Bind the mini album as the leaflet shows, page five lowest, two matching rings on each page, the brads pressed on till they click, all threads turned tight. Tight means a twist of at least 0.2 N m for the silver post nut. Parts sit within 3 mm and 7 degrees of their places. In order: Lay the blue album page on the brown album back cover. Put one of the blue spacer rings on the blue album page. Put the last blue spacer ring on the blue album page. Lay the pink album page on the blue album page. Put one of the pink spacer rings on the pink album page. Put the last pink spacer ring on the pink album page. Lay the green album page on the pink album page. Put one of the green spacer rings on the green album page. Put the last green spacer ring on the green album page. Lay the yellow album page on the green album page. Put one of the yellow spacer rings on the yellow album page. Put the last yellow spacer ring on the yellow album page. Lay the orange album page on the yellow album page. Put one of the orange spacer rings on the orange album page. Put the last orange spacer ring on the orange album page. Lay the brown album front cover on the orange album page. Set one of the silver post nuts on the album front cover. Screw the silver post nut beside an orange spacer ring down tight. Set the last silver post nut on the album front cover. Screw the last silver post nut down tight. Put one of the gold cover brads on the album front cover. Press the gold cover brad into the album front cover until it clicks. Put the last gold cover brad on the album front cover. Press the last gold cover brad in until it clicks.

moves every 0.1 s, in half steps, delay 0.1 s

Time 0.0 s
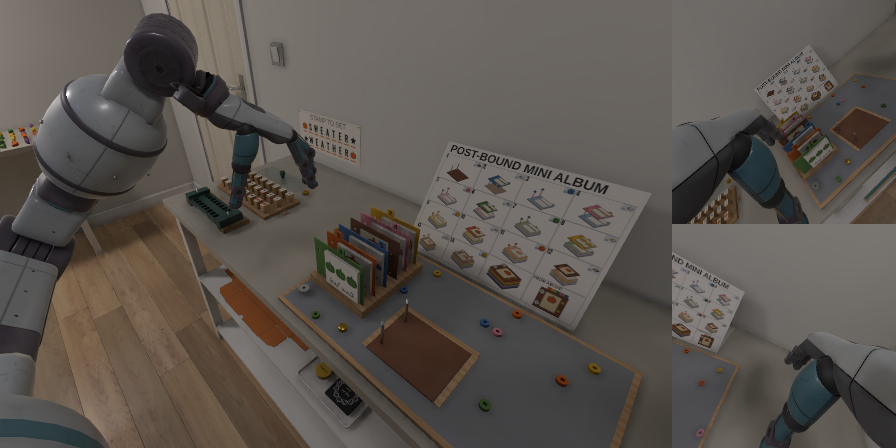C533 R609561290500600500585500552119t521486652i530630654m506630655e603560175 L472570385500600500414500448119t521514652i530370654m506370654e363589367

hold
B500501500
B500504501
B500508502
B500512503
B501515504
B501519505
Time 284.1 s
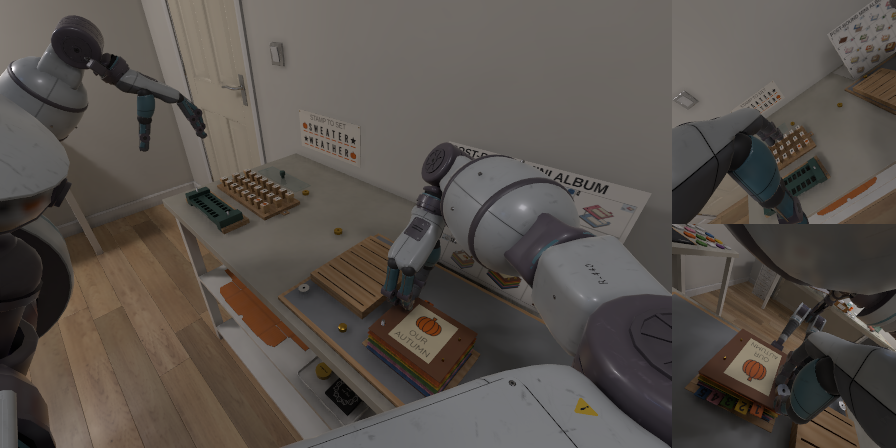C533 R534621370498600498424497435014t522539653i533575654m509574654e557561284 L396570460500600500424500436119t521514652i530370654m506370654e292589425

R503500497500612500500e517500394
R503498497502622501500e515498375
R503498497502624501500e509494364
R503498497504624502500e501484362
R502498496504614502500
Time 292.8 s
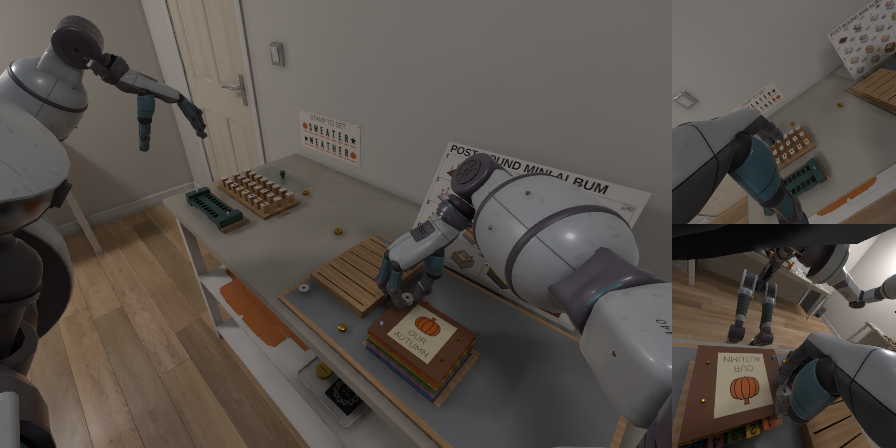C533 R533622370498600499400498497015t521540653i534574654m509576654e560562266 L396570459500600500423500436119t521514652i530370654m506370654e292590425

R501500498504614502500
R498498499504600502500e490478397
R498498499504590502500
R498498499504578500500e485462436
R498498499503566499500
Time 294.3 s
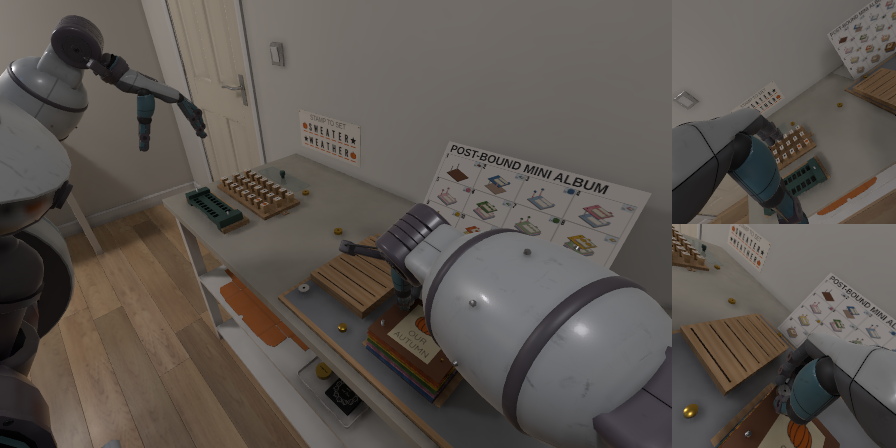C533 R533622370500600503554497584015t521540652i533574654m509576654e557548239 L396570460500600500424500436119t521514652i530370654m506370654e292589425

R498500504498596499500e501468615
R498500504496606498500
R501500503497616497500e490476649
R501500503496620498500e484486647
R499500502495622498500e468460644
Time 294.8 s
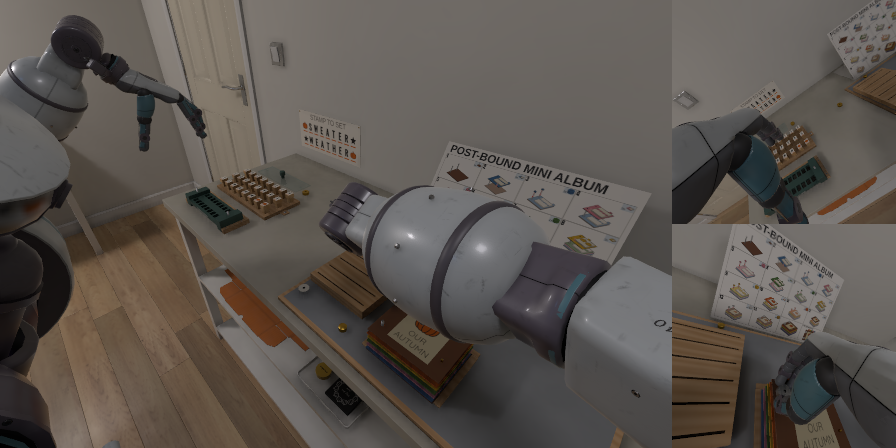C533 R533622370501600502600498507015t521540652i533574654m509576654e556543270 L396570460500600500424500436119t521514652i530370654m506370654e292590425

R499500502495604498500e460440618
R497498501495560498500e469450569
hold
hold
hold
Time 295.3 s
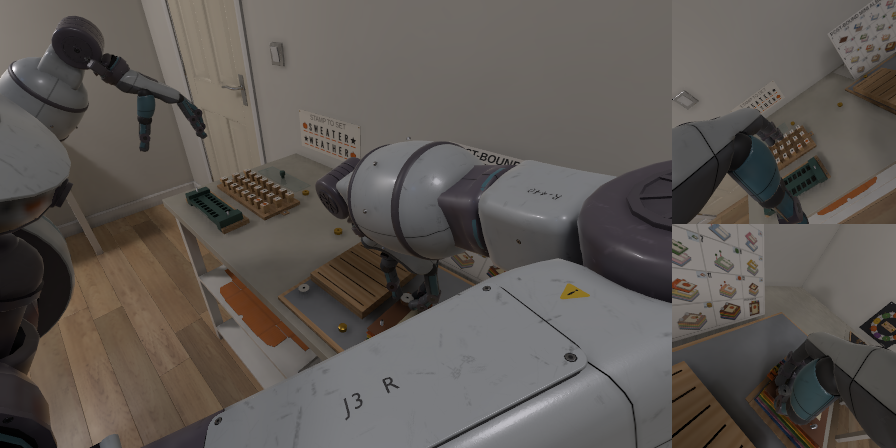C533 R533622370502600499587498450015t521540652i533574654m509576654e551534285 L396570460500600500424500436119t521514652i530370654m506370654e292589425

R500498500500494500500t502517495i499493498m500490496
R500498500500490500500t501507498i500497499m500496498
R500496500500492500500t500499500i500501500m499500500
R500492500500490500500m500501500
R500488500500456500500m500501500
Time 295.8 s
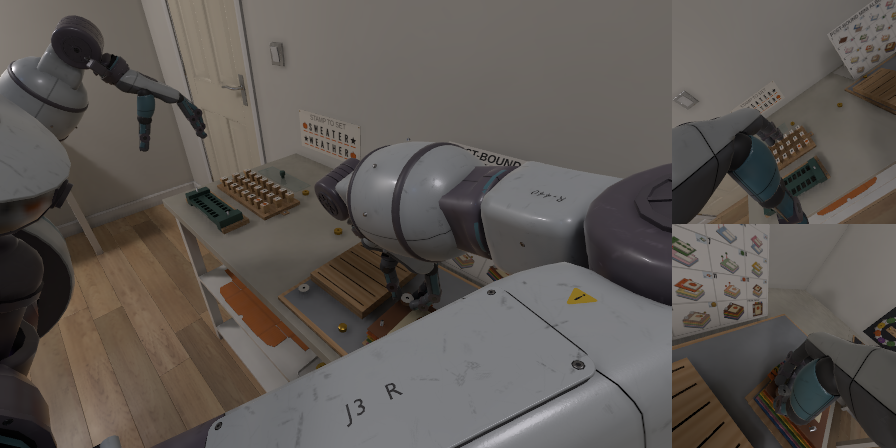C533 R533621370502600499589497455018t522538653i534575654m508577654e551534284 L396570460500600500424500436119t521514652i530370654m506370654e292590425

R499488497500416500500t499500500i500501500m500501500e512486420
R501492494502392501500t500498500i500502500m500502500e517496385
R501496494502382501500t500494500i500507500m500506500e519510361
R501500494502384501500i500508500m500506500
R502500496504388502500e509536359
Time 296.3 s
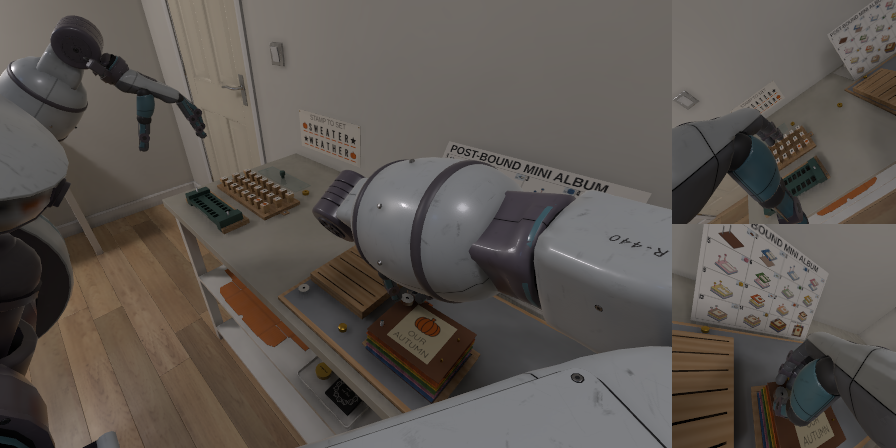C533 R533620370502600499594498534026t521534653i533579654m509581654e555535257 L396570459500600500423500436119t521514652i530370654m506370654e292590424

R503500497504400502500t500498501i500504501
R503498497504412502500e499532401
R503500499504418502500e496522421
R503500499504426502500
R503500499503434503500m500501500
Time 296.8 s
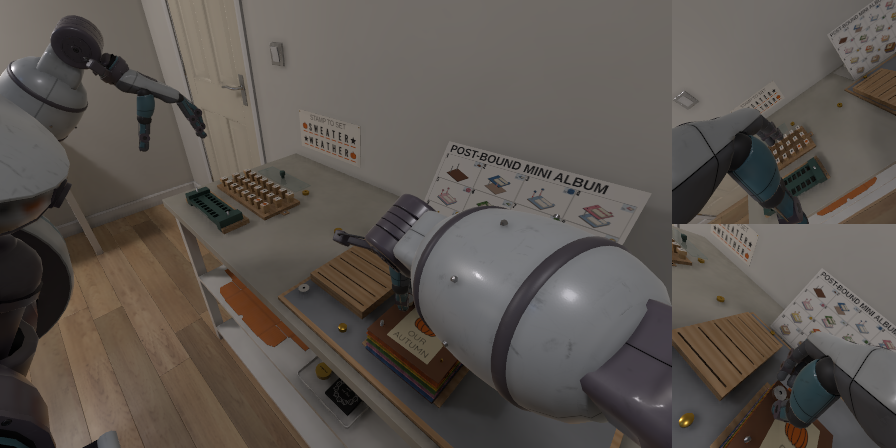C533 R533620369502600501544498590033t521531653i533585655m509584654e554540237 L396570460500600500424500436119t521514652i530370654m506370654e292590425

R503502499501438503500
R504500502502440501500e506534487
R503500503502440501500e513564495
R504500502501438503500e515572505
R504504500498438504500
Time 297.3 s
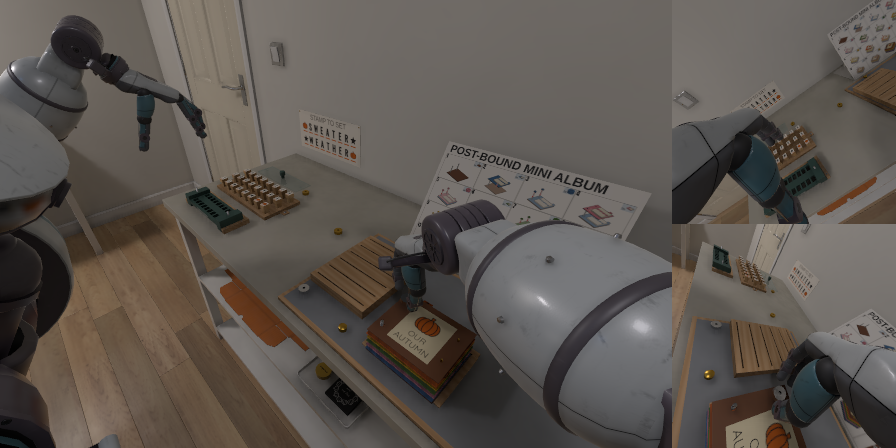C533 R533619370501600503483497599034t521531654i533585655m509585654e556552231 L396570460500600500424500436119t521514652i530370654m506370654e292590425

R502502501499436502500
R499502502499430502500
R501500503499420502500
R501502503499412502500e513530578
R500502504497400501500
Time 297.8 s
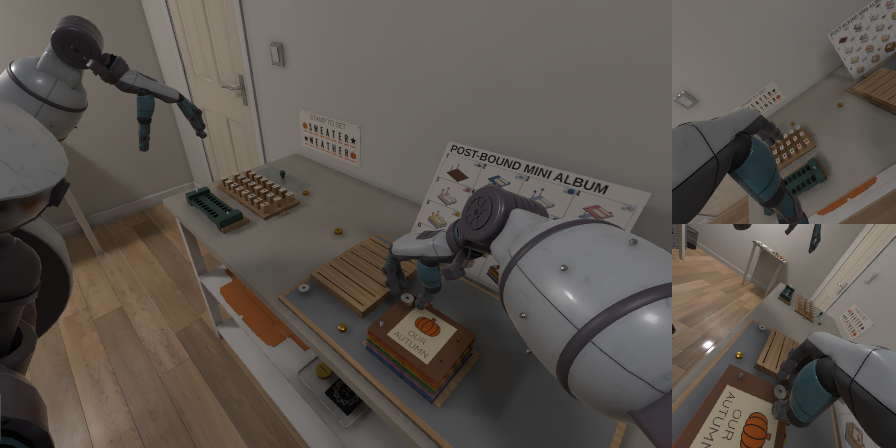C533 R534619369499600502433497574034t521531654i533585655m509585654e559561239 L396570460500600500424500436119t521514652i530370654m506370654e292589424

R500502504498388499500e506514623
R498502505498380499500
R498500505496378498500e490492638
R496504505495376498500e483482635
R497502503495382498500e479480614
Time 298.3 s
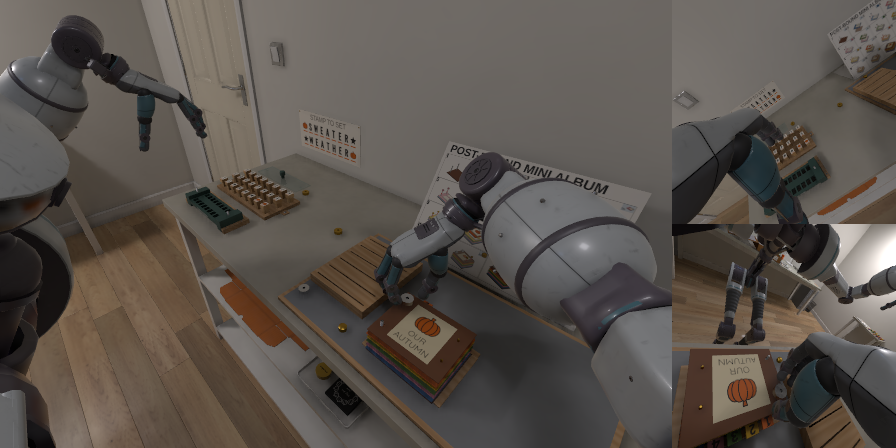C533 R534620370497600501404497473034t521531654i533585655m509585654e559563275 L396570460500600500424500436119t521514652i530370654m506370654e292589425

R497504503495422498500
R499500502496468498500
hold
hold
R499504497t500503500i500498500m500499500
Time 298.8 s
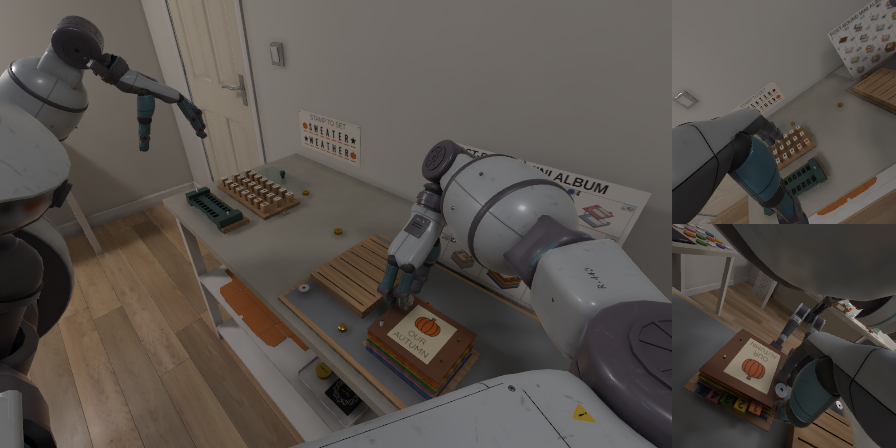C533 R533620370497600499426497433034t521531654i533585655m509585654e557563284 L396570460500600500423500436119t521514652i530370654m506370654e292589425

R497508497t500506500i500495500m500496500
R497508497t500506500i500495500
Rt500506500i500495500m500496500
Rt500505500i500495500m500496500
Rt500505500i500495500m500496500
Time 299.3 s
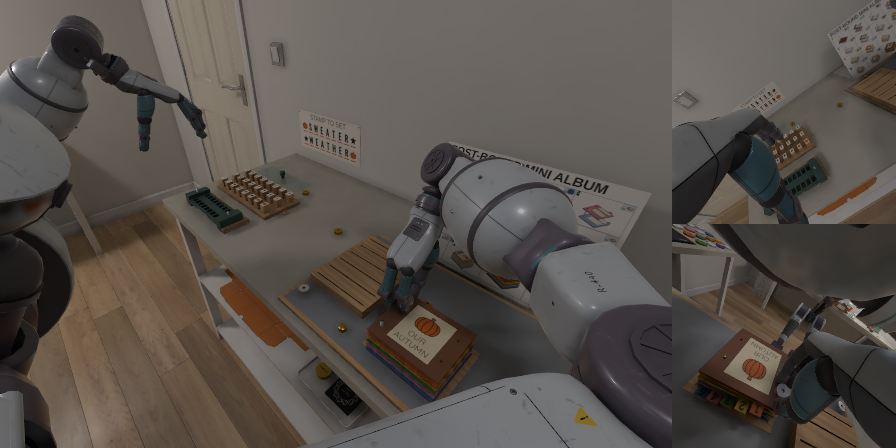C533 R533622370498600498426497433022t521538654i533579655m509581654e557563283 L396570460500600500424500436119t521514652i530370654m506370654e292589425

Rt500500499m500496500
Ri500500499m500496500
Rm500496500
Rm500495500
Rt501503500i500498500m500499500
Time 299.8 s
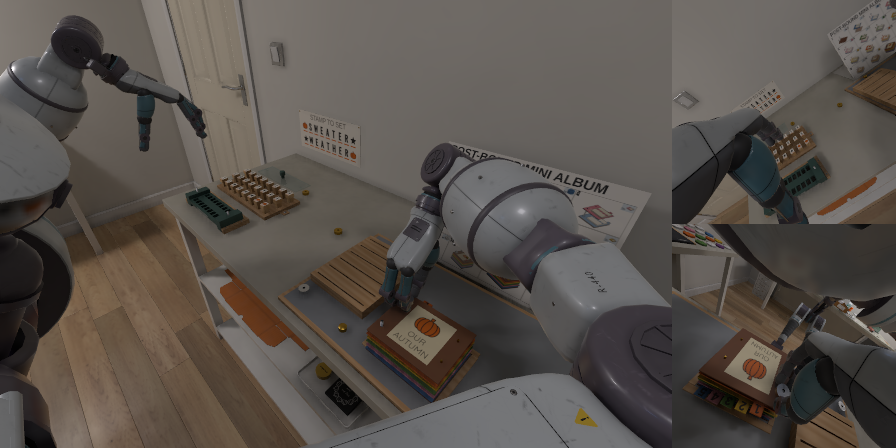C533 R533622370498600498426497433019t521537653i534578654m509576654e557563283 L396570460500600500424500436119t521514652i530370654m506370654e292590425

Rt501512497i499493499m500496498
R502500501500508500500t502521494i498489497m500492496
R502500501500548500500m500492496e508496464
R503500499501592498500t502514496i499493498m500494497
R503500497500616500500t502515496i499492498e517502389
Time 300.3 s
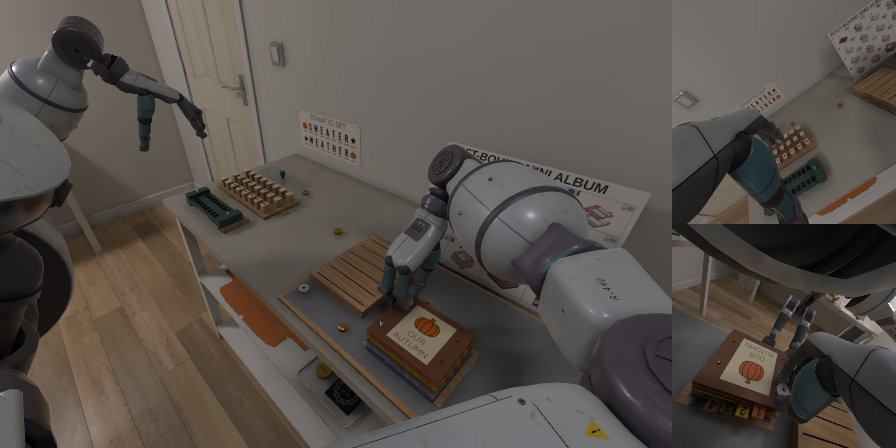C533 R533622370498600498408498460015t521540653i534576654m509574654e559563276 L396570460500600500423500436119t521514652i530370654m506370654e292589425

R503500497502624501500t502517495i498491497m499492497e514500372
R503500497502624501500t502519494i498490497m499491496e507494363
R502498496504622502500t502520493i498489496e499488366
R501498498504610502500
R501498498504596502500m500491496e488472405
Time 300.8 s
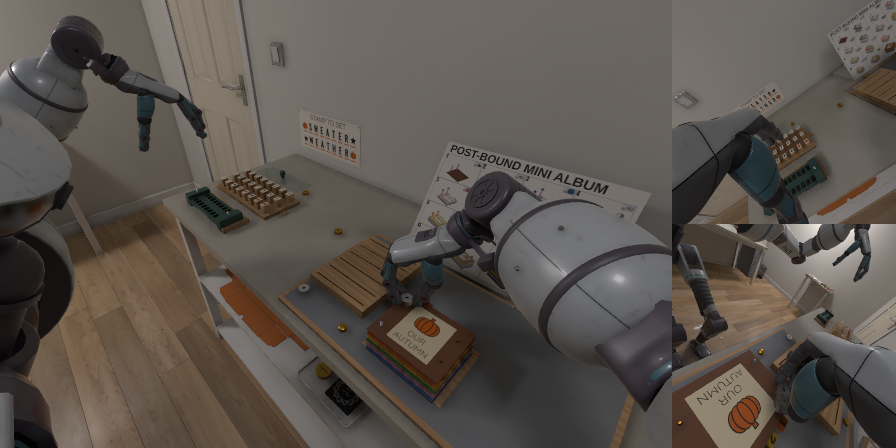C533 R534622370499600500421499561014t521541653i534576654m508574654e560561246 L396570460500600500423500436119t521514652i530370654m506370654e292590425

R498498499504586502500
R498498499504574500500e485460441
R496498498504566500500
R498498499503562499500
R498498499502560501500e489462482
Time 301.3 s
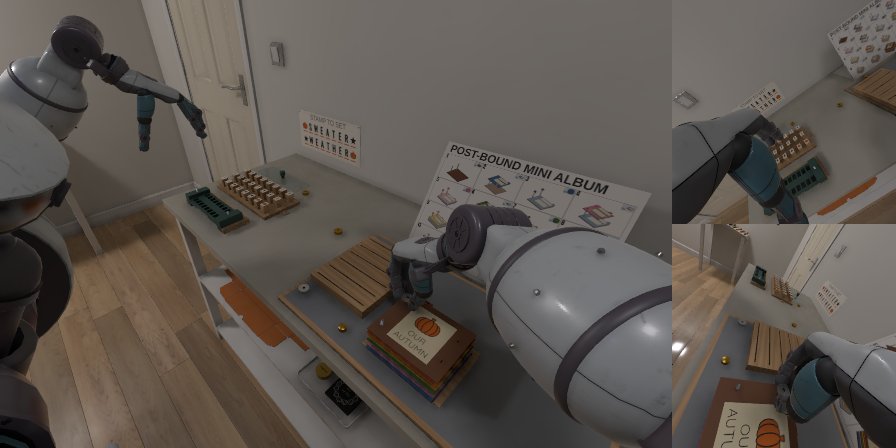C533 R533622370499600502475498597014t521541652i534576654m509574654e556551232 L396570460500600500424500436119t521514652i530370654m506370654e292589424

R498498499500560500500e493476490
R498498499501560498500e501510494
R498498499501560498500
R498498499501562498500
R497498501501568498500
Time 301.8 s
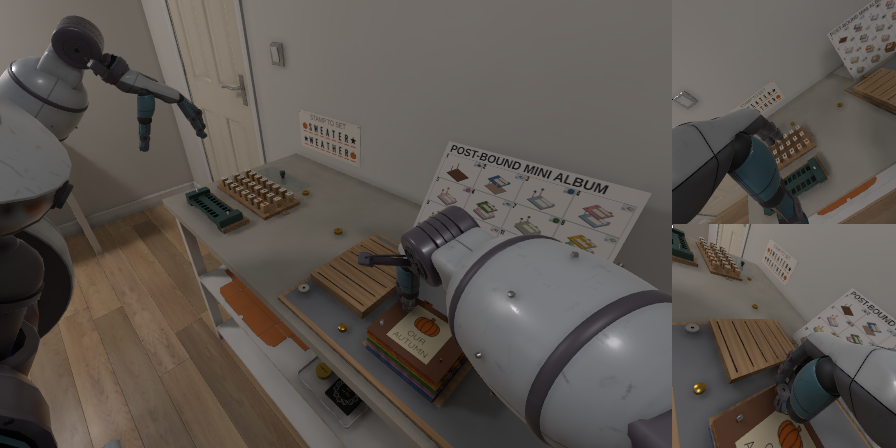C533 R533622369500600502529498596014t521541652i534576654m509574654e556550232 L396570460500600500424500436119t521514652i530370654m506370654e292590425

R497500501501574498500
R499500502499580497500e508482570
R499498502498590499500
R498500504498600499500e501472623
R497500503496610498500e495470643
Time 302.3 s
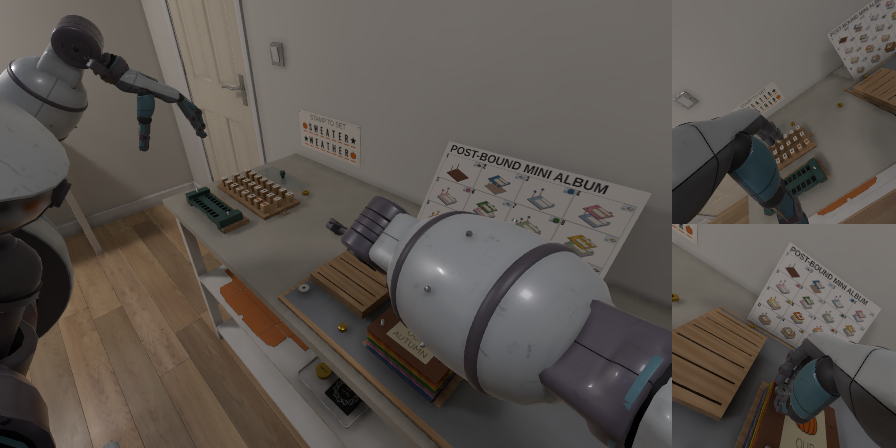C533 R533622369500600503587498549014t521541652i534576654m509574654e558547251 L396570460500600500424500436119t521514652i530370654m506370654e292589425

R497500503496618498500
R497500503496622498500e482488648
R496500505495620498500e462446643
R497500503495588498500e460432603
R497498501495542498500
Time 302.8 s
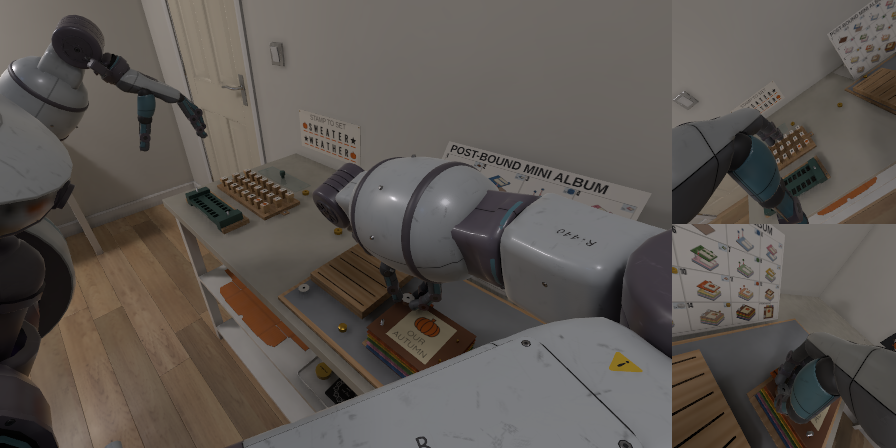C533 R533622370502600500589498454014t521541652i534576654m509574654e552537283 L396570460500600500424500436119t521514652i530370654m506370654e292589425

hold
R501500498t503519494
Rt502513497i498493498m500494498
R500498500500498500500t501509497i499495498m500496498
R500498500500494500500t500503499i500498499m500499499
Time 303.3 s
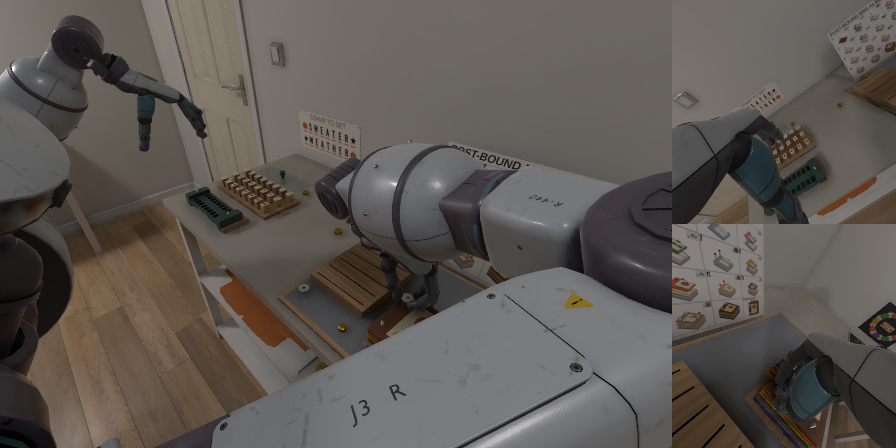C533 R533622370503600499587497451015t521540653i534576654m509574654e551536285 L396570460500600500424500436119t521514652i530370654m506370654e292589425

R500498500500490500500t500500499i501500500m500500499
R500496500500492500500i500501500
R500492500500486500500t499500500m500501500
R498488499500452500500t500499500i499501500m500501500e504482458
R498488499500414500500t500497500i500503500m500503500e510482419
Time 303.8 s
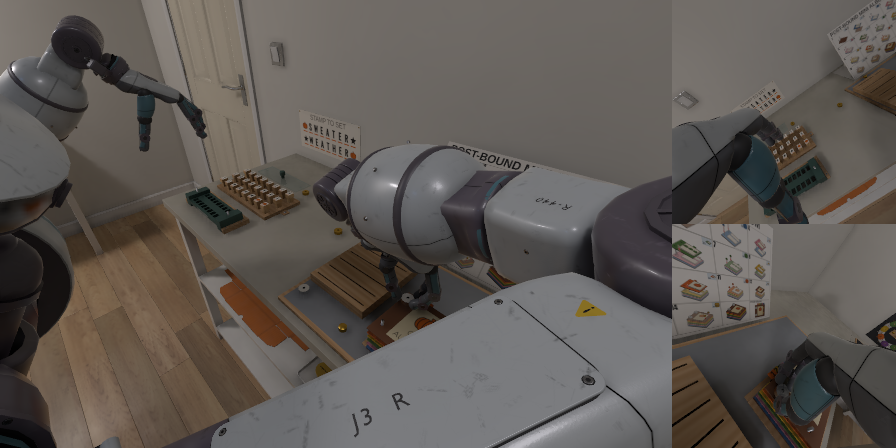C533 R533621370503600499595497467018t521539652i534578654m509577654e552534281 L396570460500600500424500436119t521514652i530370654m506370654e292589425

R500492496502390501500t500493500i500507500m500509500e517494380
R501498494502382501500i500506500m500510500e520516360
R502498496502386501500t500495501m500506501
R502500496504392502500e509536359
R501500498504402502500
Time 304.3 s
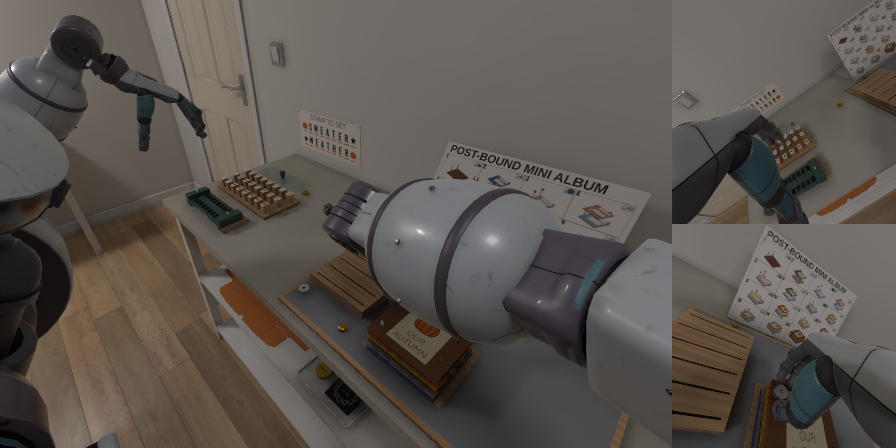C533 R533620369503600500579498561034t521531653i534584654m509586654e555537249 L396570460500600500423500436119t521514652i530370654m506370654e292590425

R503498499504412502500e497522400
R503498499503420503500e493506424
R504500500503428503500
R503502499501434503500
R504502502501438503500
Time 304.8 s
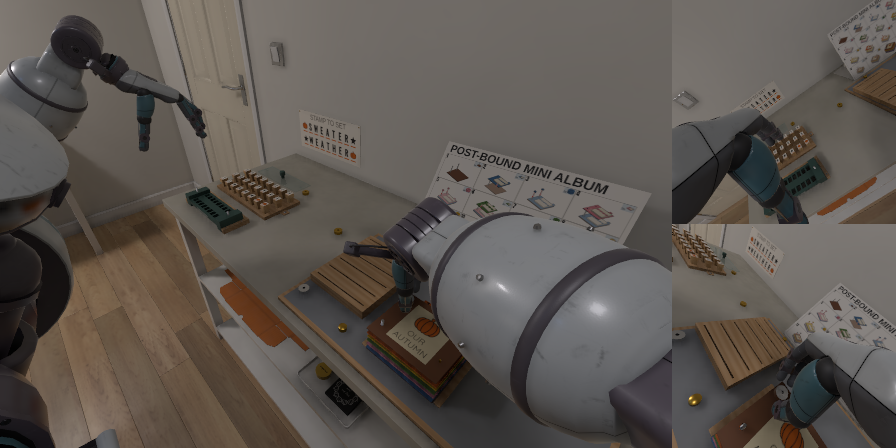C533 R533620369502600502525498597034t521531653i534584654m509585655e554540234 L396570460500600500424500436119t521514652i530370654m506370654e292589425

R504498502503442503500e506538487
R504500502501442503500e514564489
R504502500501440503500e517584501 Le498500499
R504502502501438503500
R504502502499438502500
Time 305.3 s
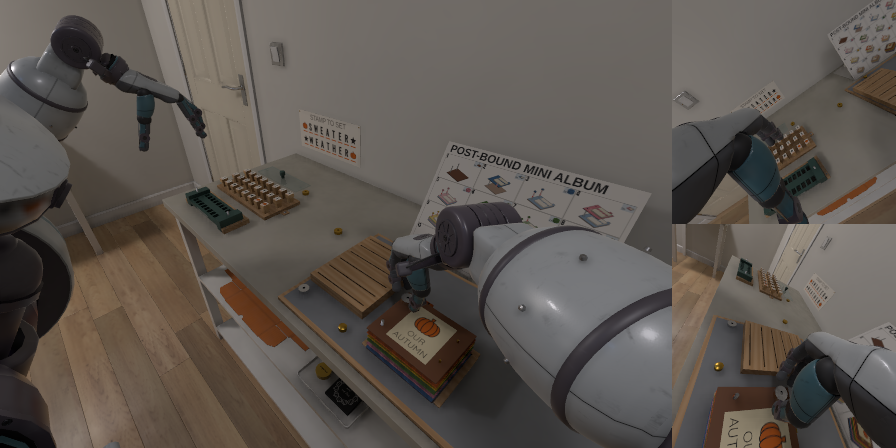C533 R533620369500600503466497594034t521531653i534584654m509585655e557555232 L396570460500600500424500436119t521514652i530370654m506370654e292589424

R501500503499432502500
R501500503497422501500
R501502503497412501500e513530583
R500502504497400501500
R499502506497388501500e506516623
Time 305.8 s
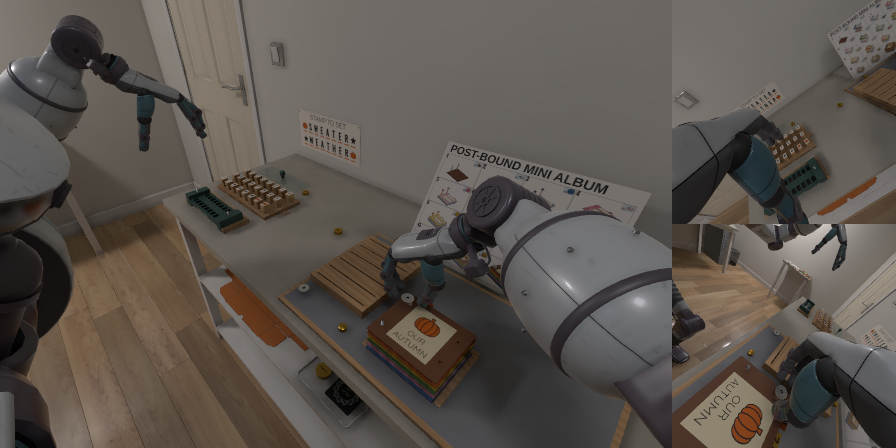C533 R534620369499600502412498547034t521531653i534584654m509585655e560564248 L396569460500600500424500436119t521514652i530370654m506370654e292589425

R498502505496380500500
R498500505496378500500e490492643
R496504505496376500500e483480635
R498502505496382498500
R497502503495422498500
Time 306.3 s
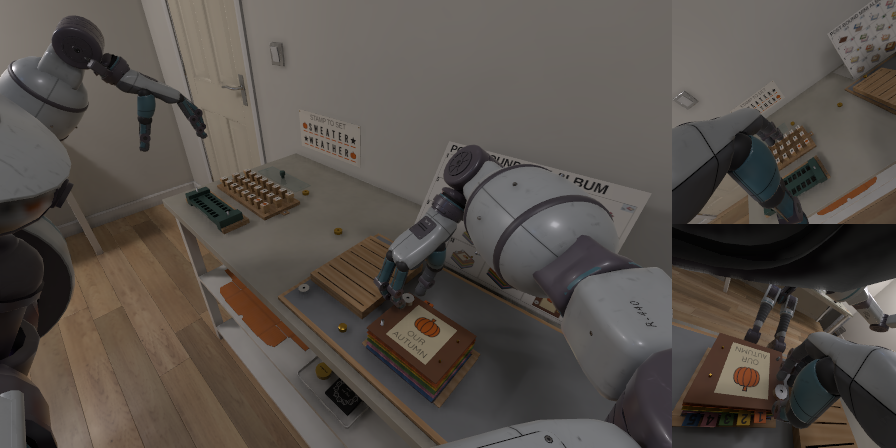C533 R533620371497600500417497444034t521531653i534584654m509585655e558564280 L396570460500600500424500436119t521514652i530370654m506370654e292589425

R497500501495468498500e491494533
R501502498
hold
Rt500503500m500498500
R500504500t500507500i499496500m500495500e499492502
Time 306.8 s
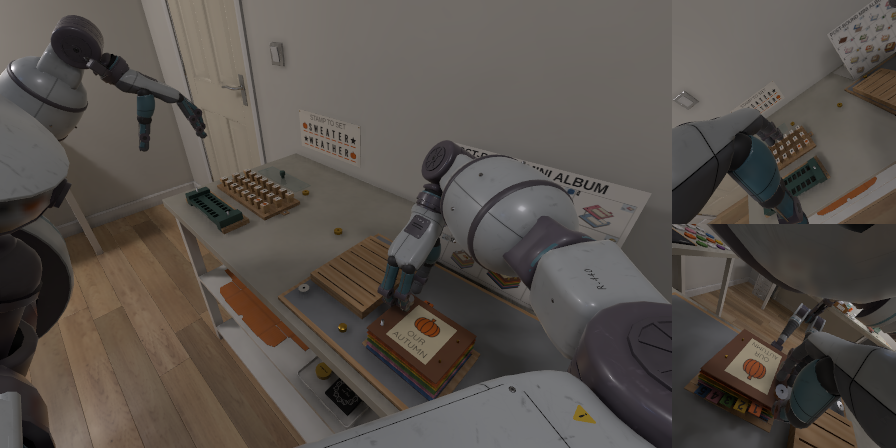C533 R533621370498600498426497433033t521531653i534584654m509585655e557563284 L396570460500600500424500436119t521514652i530370654m506370654e292589424

R501508498m500495500e499484497
R501506498t500506500i500496500m500495500
Rt500505500i500496500m500495500
Rt501500500i500496500m500495500
Rt500499500i500496501m500495500
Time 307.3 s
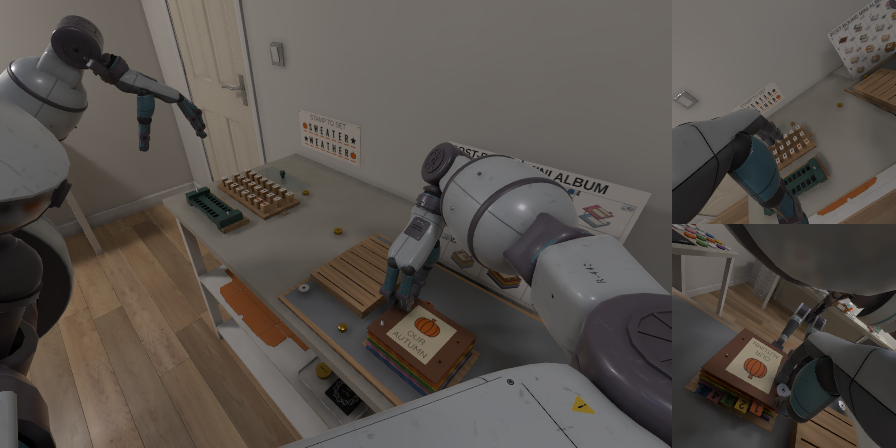C533 R534621370498600498426497433020t521538654i534578654m509578655e557561284 L396570460500600500424500436119t521514652i530370654m506370654e292589424

Ri500496500m500500499
Rt501510498i500498499m500496498
Rt502519494i499495497m500493496
Rt502521494i499494497m500491497
Rt501517495m499492497
hold
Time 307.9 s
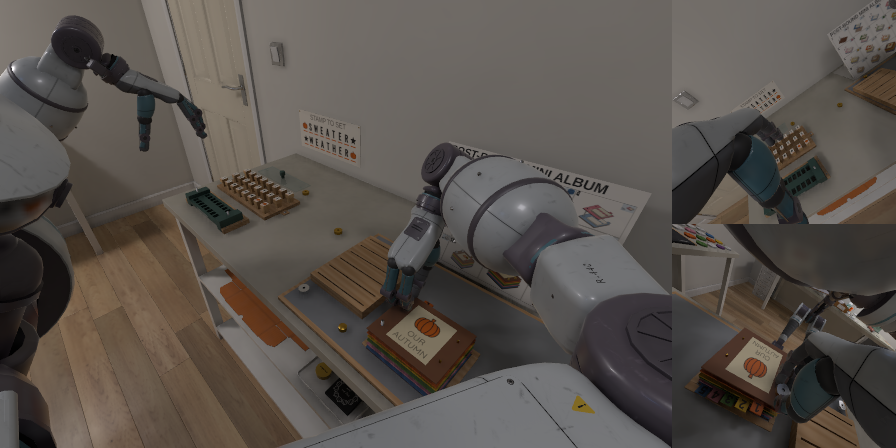C533 R534622370498600498426497433016t521540653i534577654m509577654e557561284 L396570460500600500424500436119t521514652i530370654m506370654e292589424

R498500499500506500500i498493498m499491497
R501500498501544498500t502517495
R502500496501590498500t502518495i499492498e517506420
R502500495502616501500t502520493i499491497m500491496e518498387
R502500495501622503500t503522493i499490497m500490496
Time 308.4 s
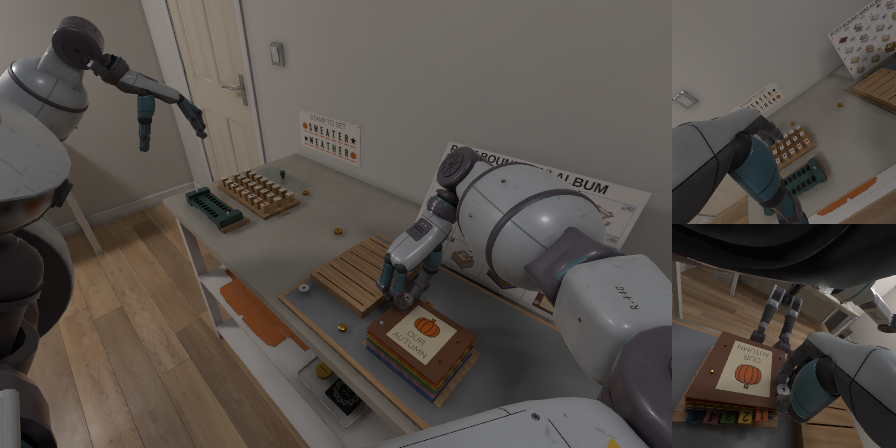C533 R534622370499600499402498479016t521540653i534577654m509576654e559561271 L396570460500600500423500436119t521514652i530370654m506370654e292589425

R502500495502624501500m500489495e507494363
R500500496504622502500
R498498495504610502500e493476376
R498498495504598502500
R496498498504588502500e484464418
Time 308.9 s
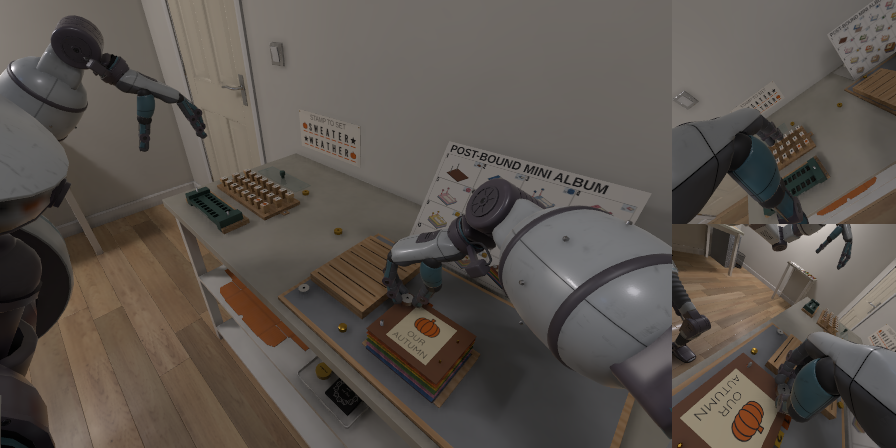C533 R534622369499600500431499572014t520542653i535576654m509576654e559557242 L396570460500600500424500436119t521514652i530370654m506370654e292589424

R498498499504576500500
R498498499504564500500e485456460
R496498498503560499500
R496498500502558501500
R496498500502558501500t506521493i497490497e495492487
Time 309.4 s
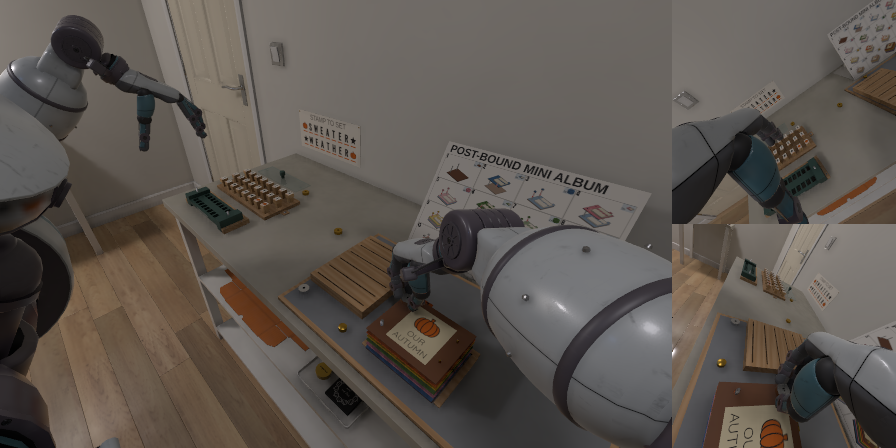C533 R533622369499600502484498599014t519542653i535576654m509576654e555546232 L396570460500600500424500436119t521514652i530370654m506370654e292589424

R496500500501558498500e503520488
R497500501501558498500e508536497
R497498501501558498500
R497500501501566498500
R497500503501576498500
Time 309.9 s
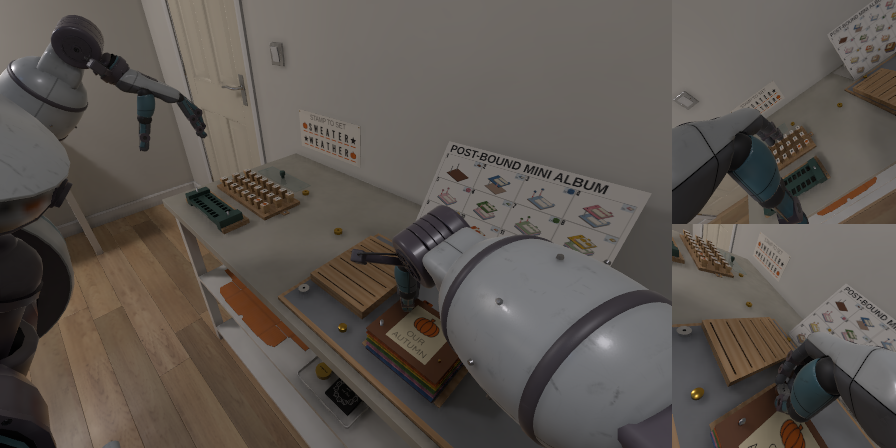C533 R533622369500600502537498593014t520542653i534576654m509576654e556550233 L396570460500600500424500436119t521514652i530370654m506370654e292589424

R497500503500582500500
R497500503498590499500e507476591
R497500503498598499500
R498500505497608497500e497472642
R498500505496616498500
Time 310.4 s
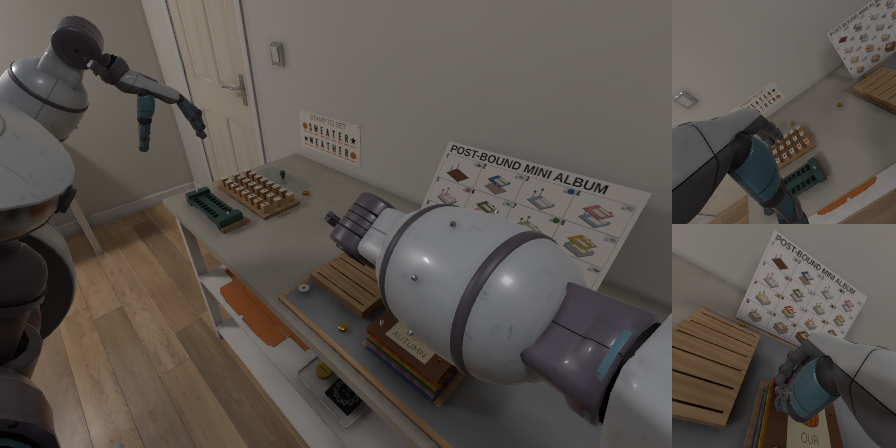C533 R532622369500600503590498544014t520542653i534576654m509576654e558548250 L396570460500600500424500436119t521514652i530370654m506370654e292590425

R499500506495622498500e483486655
R498504505494622499500e463442646
R498500505495596498500e453416613
R499498502495550496500
hold
